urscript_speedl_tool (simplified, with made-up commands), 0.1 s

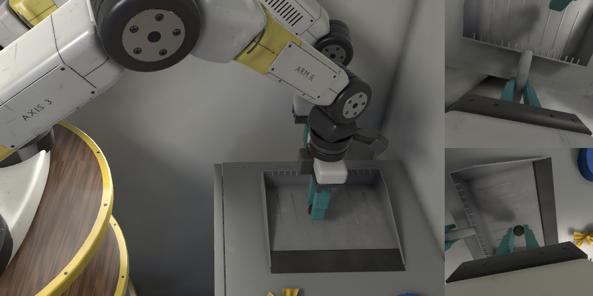R 176 673 597, -1 100 0, 3 0 -100, 26. L 200 691 774, 0 100 0, -100 0 -2, 22. Camera 725, 0 66 75, 100 0 0

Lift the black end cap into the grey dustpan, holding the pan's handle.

right: speedl(in_tool([0.032, 0.000, 0.086, 0.00, 0.00, 0.00]), a=5)
right: rq_move(210)
left: speedl(in_tool([0.003, -0.001, -0.001, 0.00, 0.00, 0.00]), a=5)
left: rq_move(218)
